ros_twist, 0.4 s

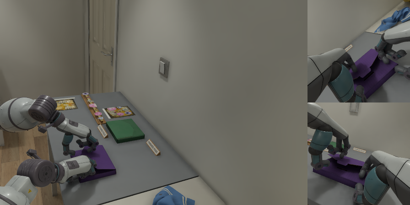R 633 -71 18, 24 41 -88, 96 5 29, 9, tips 24 38 133, 26 79 135, 9 54 93. L 657 40 46, 11 -3 -99, -97 21 -11, 29, tips 24 -24 133, 24 -92 135, 9 -54 93. Base. Camera 462 -886 713, 45 80 -40, 89 -45 9

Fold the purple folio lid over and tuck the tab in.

right_twist: {linear: {x: -0.001, y: 0.000, z: 0.000}, angular: {x: 0.00, y: 0.00, z: 0.00}}
right_gripper: {position: 0.010}
right_thumb: {thumb_x: 0.000, thumb_y: 0.000, thumb_z: 0.000}
right_index: {index_x: 0.000, index_y: 0.000, index_z: 0.000}
right_middle: {middle_x: 0.000, middle_y: 0.000, middle_z: 0.000}
left_twist: {linear: {x: -0.006, y: -0.002, z: 0.008}, angular: {x: 0.00, y: -0.01, z: 0.00}}
left_gripper: {position: 0.032}
left_thumb: {thumb_x: -0.003, thumb_y: 0.009, thumb_z: 0.013}
left_index: {index_x: -0.004, index_y: -0.007, index_z: 0.016}
left_middle: {middle_x: 0.000, middle_y: 0.000, middle_z: 0.000}
cmd_vel: {linear: {x: 0.000, y: 0.000}, angular: {z: 0.000}}
